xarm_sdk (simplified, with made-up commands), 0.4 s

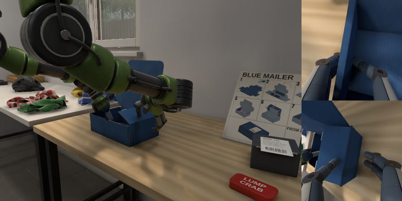R 464 -83 92, 36 57 -74, 28 -82 -49, 59, tips 0 -39 146, 12 37 146, -12 37 146. L 463 187 20, 35 20 -91, 11 -98 -17, 2, tips 0 7 142, 12 -12 145, -12 -12 146. Base. Camera -72 -618 330, 70 68 -21, 70 -72 1
right.set_servo_cartesian([464.1, -82.5, 92.0, -146.4, -27.1, 2.1])
right.set_gripper_position(399)
right.move_thumb(0.0, -39.4, 145.8)
right.move_index(11.5, 37.1, 146.5)
right.move_middle(-11.5, 36.6, 146.3)
left.set_servo_cartesian([463.1, 187.1, 20.0, -169.6, -21.6, 2.4])
left.set_gripper_position(17)
left.move_thumb(0.0, 7.1, 141.9)
left.move_index(11.5, -12.5, 145.3)
left.move_middle(-11.5, -12.4, 146.0)
base.move(0.0, 0.0, 0.0)

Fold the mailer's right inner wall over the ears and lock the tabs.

right.set_servo_cartesian([458.8, -40.6, 84.7, -158.0, -26.9, 2.3])
right.set_gripper_position(404)
right.move_thumb(0.0, -39.3, 146.1)
right.move_index(11.5, 37.4, 146.5)
right.move_middle(-11.5, 37.7, 146.5)
left.set_servo_cartesian([460.6, 187.3, 10.9, -170.1, -21.0, 2.5])
left.set_gripper_position(0)
left.move_thumb(0.0, -14.7, 129.3)
left.move_index(11.5, 9.6, 135.7)
left.move_middle(-11.5, 10.3, 136.1)
base.move(0.0, 0.1, 0.0)
